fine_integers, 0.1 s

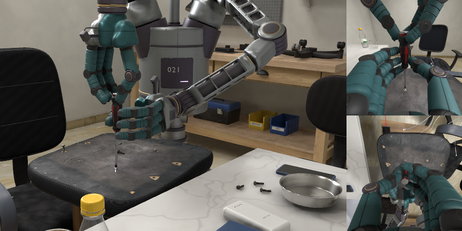R 845 -250 217, 0 0 -100, -62 -78 0, 20, tips 0 -23 231, 37 7 232, 0 26 234, -37 16 234. L 828 -238 123, 75 -67 -1, -67 -75 0, 18, tips 0 26 232, 37 -26 234, 0 -20 235, -37 -14 235. Camera 2074 -178 461, -97 8 -25, 8 100 1
84525,-24966,21650,29656,-10341,-45,1993,0,-2272,23063,3685,744,23202,0,2551,23395,-3685,1612,23392,82833,-23825,12319,18048,-6873,17923,1771,0,2589,23211,3685,-2556,23414,0,-2012,23510,-3685,-1422,23482

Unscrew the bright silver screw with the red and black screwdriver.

84887,-24497,21351,31338,-3001,3,508,0,-1458,22786,3685,735,23167,0,1856,23197,-3685,1043,23225,82767,-23809,12280,18037,-6918,17905,271,0,2081,23024,3685,-2303,23351,0,-1853,23401,-3685,-1258,23359
